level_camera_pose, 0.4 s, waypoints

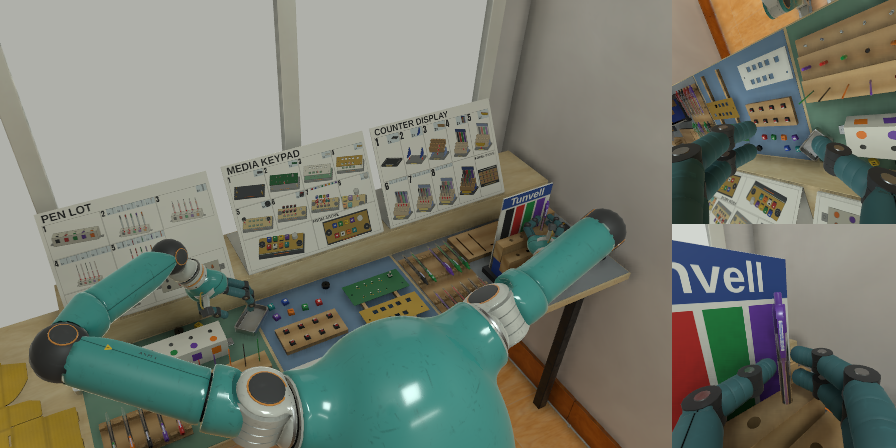R 585 1093 1366, 23 -1 97, 97 0 -23, 13, tips 0 -16 145, 12 14 147, -12 15 146. L -223 1024 966, 44 86 23, -88 47 -7, 50, tips 0 34 145, 12 -33 147, -12 -32 146. Base. Camera 1259, 0 63 78, 100 0 0
R646773592523499597597500477013t500500500i500500500m500500500 L444756491544586523412547493050t500500500i500500500m500500500 B500500500

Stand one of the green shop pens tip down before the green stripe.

R641773581522504598597509478014 Li500501500
